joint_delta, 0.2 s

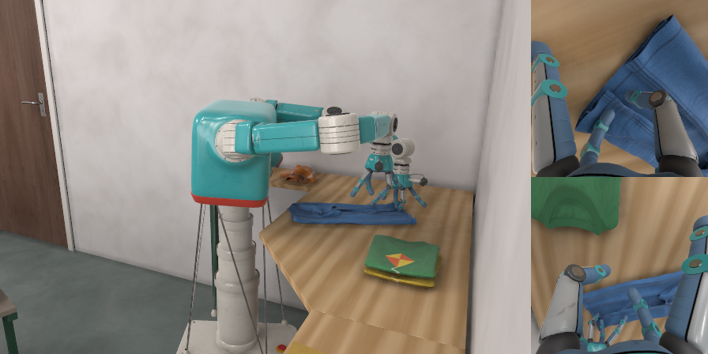R joints 92 59 -77 104 99 -87 -58, 461 -205 147, 0 -1 -100, -53 85 0, 35, tips 0 -24 123, 96 0 108, 0 24 123, -93 0 111. L joints 94 10 -97 37 -67 71 -46, 586 19 23, 0 -10 -100, 6 -99 10, 24, tips 0 19 123, 93 0 111, 0 -18 123, -94 0 110. Torso joints 366. Base. Camera 197 -1480 564, -6 96 -28, 100 6 0

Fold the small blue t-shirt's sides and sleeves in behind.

R500500500500500500500501t500500500i500500501m500500500r497500498 L500500500499500500500499t500499500i501500498m500500500r499500499 B500500500
